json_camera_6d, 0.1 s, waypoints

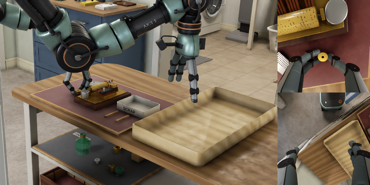R 121 -17 1230, -4 93 38, -26 -37 89, 126, tips 0 -75 146, 12 74 147, -12 74 147. L -238 -9 1795, -4 93 37, -84 17 -52, 16, tips 0 17 145, 12 -17 146, -12 -16 146. Base. Camera 693, 4 -93 -37
{"right": {"position": [0.121, -0.017, 1.230], "rotation": [-0.964, 0.060, -0.259, -0.262, -0.373, 0.890], "gripper": 0.126, "thumb": [0.000, -0.075, 0.146], "index": [0.012, 0.074, 0.147], "middle": [-0.012, 0.074, 0.147]}, "left": {"position": [-0.238, -0.009, 1.795], "rotation": [0.549, 0.332, -0.767, -0.835, 0.173, -0.522], "gripper": 0.016, "thumb": [0.000, 0.017, 0.145], "index": [0.012, -0.017, 0.146], "middle": [-0.012, -0.016, 0.146]}, "base": [0.000, 0.000, 0.000]}

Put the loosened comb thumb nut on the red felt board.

{"right": {"position": [0.121, -0.017, 1.230], "rotation": [-0.963, 0.064, -0.262, -0.267, -0.370, 0.890], "gripper": 0.126, "thumb": [0.000, -0.075, 0.146], "index": [0.012, 0.074, 0.147], "middle": [-0.012, 0.074, 0.147]}, "left": {"position": [-0.238, -0.008, 1.795], "rotation": [0.550, 0.332, -0.766, -0.834, 0.173, -0.524], "gripper": 0.001, "thumb": [0.000, 0.016, 0.145], "index": [0.012, -0.017, 0.147], "middle": [-0.012, -0.016, 0.147]}, "base": [-0.001, 0.001, 0.000]}
